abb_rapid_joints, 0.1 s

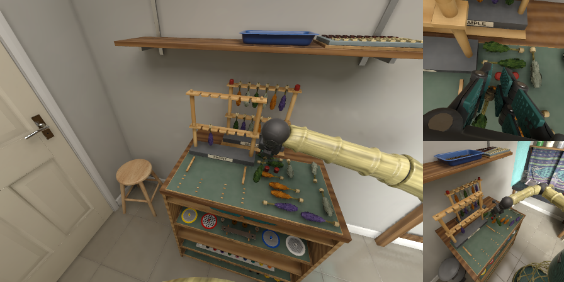R joints 85 43 99 121 55 94 92, 738 -107 162, 56 -8 -83, -27 -96 -9, 16. Torso joints 643. Camera 135 18 646, 78 17 -60, 21 -98 0
MoveAbsJ [84.6,42.6,99.0,121.0,55.2,93.5,92.2], vmax, fine, tool0;
g_MoveTo 15.9;
Set_torso [643.2];

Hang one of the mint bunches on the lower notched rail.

MoveAbsJ [85.3,36.7,96.8,121.4,46.0,96.1,96.5], vmax, fine, tool0;
g_MoveTo 14.0;
Set_torso [645.1];
